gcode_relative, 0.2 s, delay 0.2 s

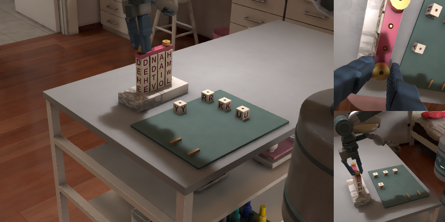R 711 87 185, -18 -2 -98, -98 -10 18, 24. Base. Camera -387 827 679, 70 -53 -47, -59 -81 2

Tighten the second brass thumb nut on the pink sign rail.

G91 G1 X3.4 Y4.4 Z0.0 A0.0 B0.0 C-25.0 S14.0
